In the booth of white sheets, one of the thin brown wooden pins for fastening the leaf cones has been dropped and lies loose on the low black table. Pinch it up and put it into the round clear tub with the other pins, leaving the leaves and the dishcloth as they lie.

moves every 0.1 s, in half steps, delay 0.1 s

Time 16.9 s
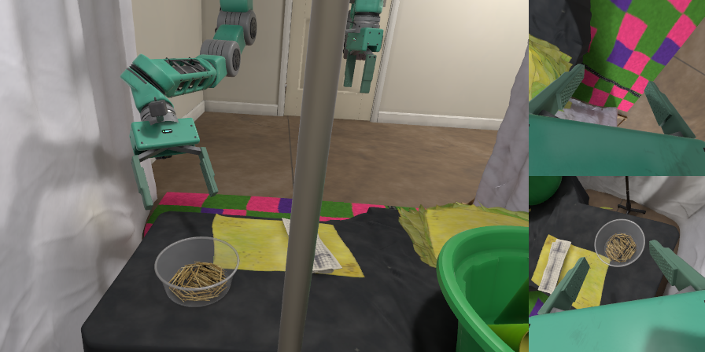C523 R470569378538569439415500447104e470519508 L564532481499600499485501599104e584505567

R500504503
hold
hold
hold
hold
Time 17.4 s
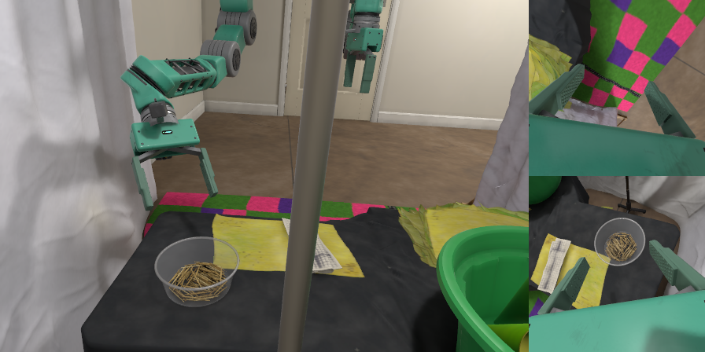C523 R470569379538569439415500447104e470519508 L564532481499600499485501599104e584505567

hold
hold
hold
hold
hold
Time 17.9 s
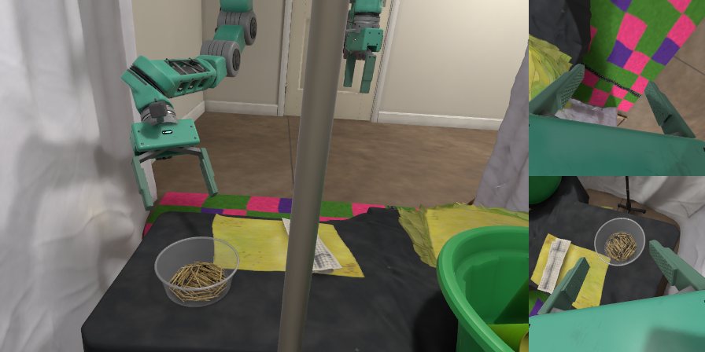C523 R470569379538569439415500447104e470519508 L564532481499600499485501599104e584505567

done
